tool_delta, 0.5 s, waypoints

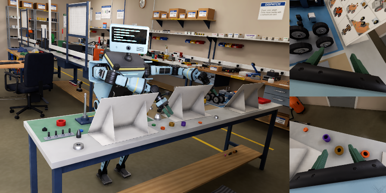R 230 533 1620, 64 72 -26, -38 0 -93, 66. L 722 484 2248, 68 73 8, 13 -1 -99, 84. Base. Camera 1438, 2 25 97, 100 -9 0

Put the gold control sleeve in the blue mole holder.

R464499566 L500500500
